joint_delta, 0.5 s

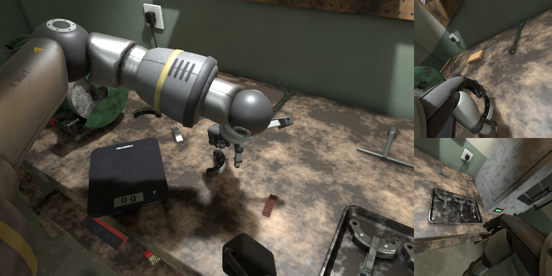R joints 135 18 -89 125 -105 96 -74, 519 47 215, 0 0 -100, 100 0 0, 81, tips 13 -10 103, 18 89 104, 3 90 105, -11 90 102, -24 88 86. L joints -30 101 39 110 60 -97 130, 524 508 55, 0 2 -100, 16 -99 -2, 55, tips 12 -5 104, 20 -73 106, 6 -73 105, -8 -34 55, -18 -33 50. Torso joints 162. Camera 400 34 497, 12 77 -63, 98 -19 -5

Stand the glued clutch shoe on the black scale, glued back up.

L456567508410632464672499t500500500i500500500m500500500r500500500l500500499
